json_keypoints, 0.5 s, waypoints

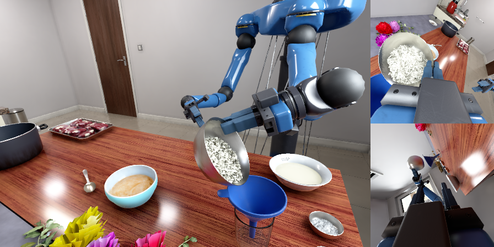R 576 232 128, 8 100 -6, -38 -3 -92, 45. L 640 602 249, 84 -40 -36, -31 -91 29, 6. Camera 835 966 422, -24 -90 -37, -96 28 -6
{"right": {"points": [566.7, 112.5, 135.5, 588.2, 232.9, 158.1, 563.3, 230.9, 97.6]}, "left": {"points": [539.2, 651.0, 292.4, 636.0, 590.5, 253.1, 644.2, 614.3, 245.6]}}

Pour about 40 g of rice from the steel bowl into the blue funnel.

{"right": {"points": [565.5, 112.7, 136.2, 587.9, 233.1, 158.3, 562.7, 231.0, 97.9]}, "left": {"points": [538.9, 649.4, 295.8, 636.6, 592.3, 254.6, 642.9, 610.4, 249.1]}}
